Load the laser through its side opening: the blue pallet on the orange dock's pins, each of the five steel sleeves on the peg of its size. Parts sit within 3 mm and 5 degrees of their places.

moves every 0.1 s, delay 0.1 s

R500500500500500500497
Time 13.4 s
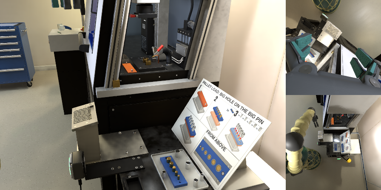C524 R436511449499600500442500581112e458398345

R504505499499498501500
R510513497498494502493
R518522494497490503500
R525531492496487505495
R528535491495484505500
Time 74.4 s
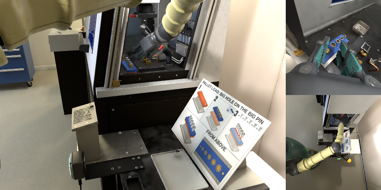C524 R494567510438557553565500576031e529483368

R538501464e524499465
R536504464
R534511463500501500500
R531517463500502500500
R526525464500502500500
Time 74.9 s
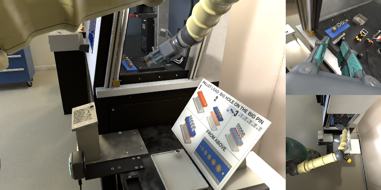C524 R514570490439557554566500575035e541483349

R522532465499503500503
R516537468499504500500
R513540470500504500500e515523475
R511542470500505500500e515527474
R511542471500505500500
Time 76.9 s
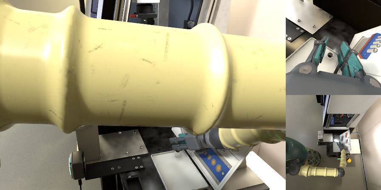C524 R536639439453557567582500557038e556527310

hold
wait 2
R499507501500500500497
R498514502
R499516501
R500514500
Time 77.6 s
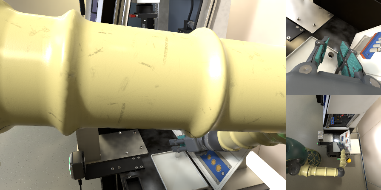C524 R536642439453557567582500558035e556529311

R500510500
R500506500
R500502500
hold
R500500500500500500476
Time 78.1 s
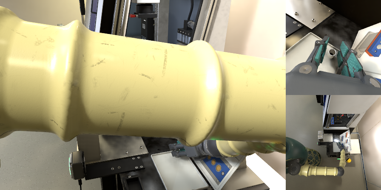C524 R536647439453557567582500557035e555533312

hold
hold
hold
hold
hold
R499488500
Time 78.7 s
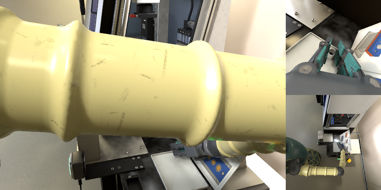C524 R536647439453557567582500557021e555533312

R499476501
R498466505500499500500
R494460510500497500500
R491457517500496500500e501468511
R489457523499494500500e498468519
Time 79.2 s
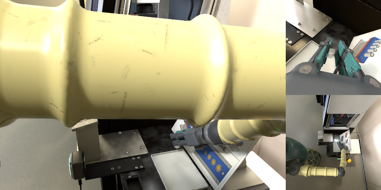C524 R535634441452557567581500559021e557522312

R487457525499493500500
R488456526500494500500
R487459525500494500500
R488457526500494500500
R487457526500494500500
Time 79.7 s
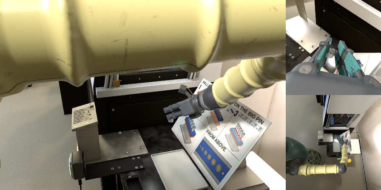C524 R528610455445558561574500567021e554504324

R487457526500494500500
R488457525500494500500e490477520
R488457526500494500500e489479521
R487459527501494500500e488481522
R485461528500494500500e487483524
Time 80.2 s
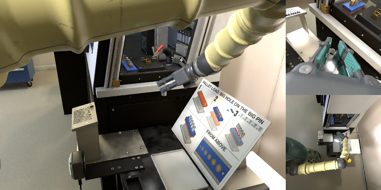C524 R521583471438558553565500576021e547487338

R480464531500495500500e485485527
R477469534500496500500
R474476536500497500500
R471482538501498500500
R468490538501499500500
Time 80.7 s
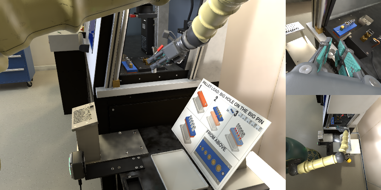C524 R511567487434558548559500581021e539481352

R467495537
R470498533500500500500e483508529
R474500527e486508523
R477502521e487505519
R479502517e488504517
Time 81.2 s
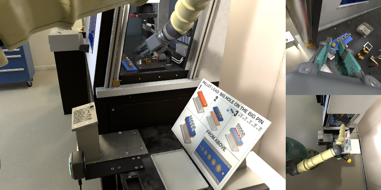C524 R494565506433558546557501582021e529483369

R481502514
R484502512
R492501507
hold
R500499499
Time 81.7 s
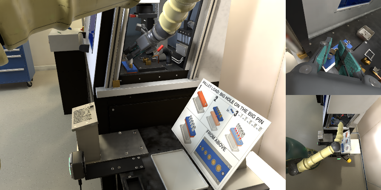C524 R485566513433558547557500582021e523485376

hold
hold
hold
R500501500
R500504500
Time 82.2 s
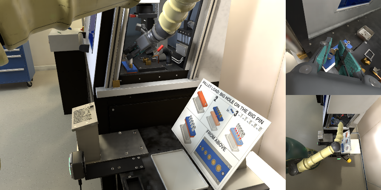C524 R485566513433558547557500582021e523485376

R500505501
R500505501
R500505500
R500505500
R500505500
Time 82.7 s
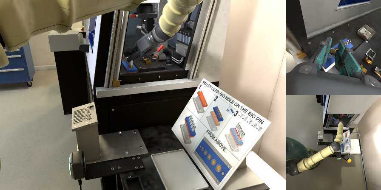C524 R485568513433558547557500582021e523487376

R500505500
R500505500
R500505499
R499505499
R499505500
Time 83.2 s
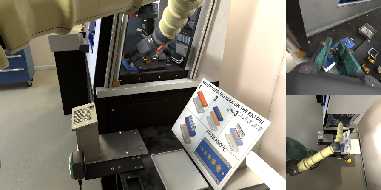C524 R485571513433558547557500582021e524488377

R499504500
hold
hold
R500500500
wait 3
R499500500500500500510
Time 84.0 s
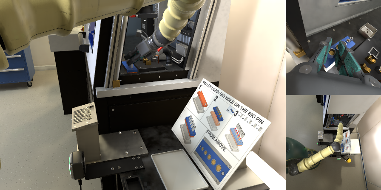C524 R485572513433558547557500582021e524489377

hold
hold
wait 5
R501499500
hold
hold
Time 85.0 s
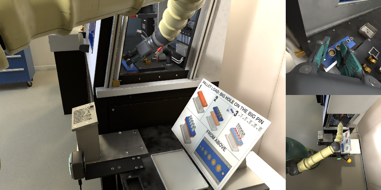C524 R486572513433558547557500582031e524489377

hold
R505494496
R511488490500500500505
R516484482
R520484476500500500510
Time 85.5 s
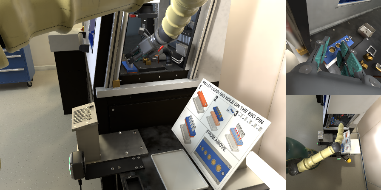C524 R490568509433558547558500582036e526485372

R524486469
R526487464500499500507
R528487463e521489463
R528487463500500501506e519489464
R526488464e516488466
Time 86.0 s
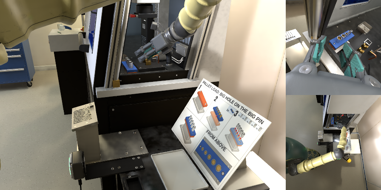C524 R503561492433557547558500582054e535478358

R523489468499499500503e513491470
R518491476e509493477
R512494484e505494485
R505498493
hold
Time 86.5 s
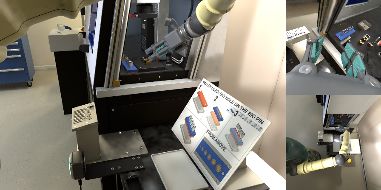C524 R513557478433557547558500582060e542473342

R499500500500500500500
hold
hold
hold
hold
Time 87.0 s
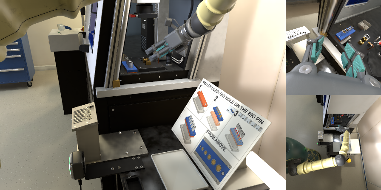C524 R513557478433557547558500582060e542473342

hold
hold
hold
hold
hold
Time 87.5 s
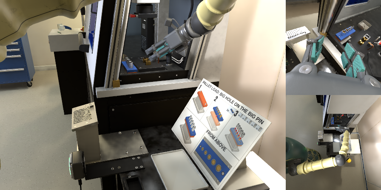C524 R513557478433557547558500582060e542473342

hold
hold
hold
hold
hold
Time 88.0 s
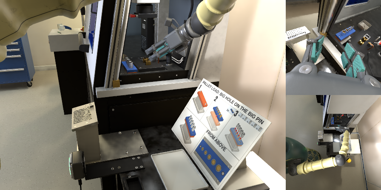C524 R513557478433557547558500582060e542473342

done
